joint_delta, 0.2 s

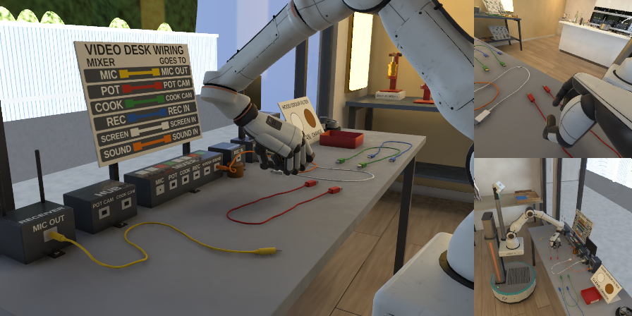R joints 0 35 89 -67 105 141, 590 -170 65, 16 -38 -91, -90 -43 2, 13, tips 24 43 155, 24 91 156, 9 62 106, -14 57 93, -30 56 84. Torso joints 394. Base. Camera -25 703 372, 65 -72 -25, -74 -67 0

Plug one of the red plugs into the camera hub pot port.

R525537441498564503499t500500500i500500500m500500500r500500500l500500499 B500500500
